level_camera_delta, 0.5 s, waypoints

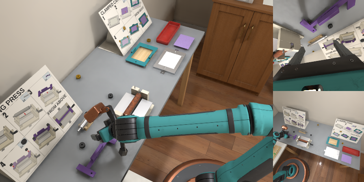R -138 856 548, -47 75 46, -77 -9 -64, 97. Camera 1795, -1 75 67, 100 1 0

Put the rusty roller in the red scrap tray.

R574476602491578516481
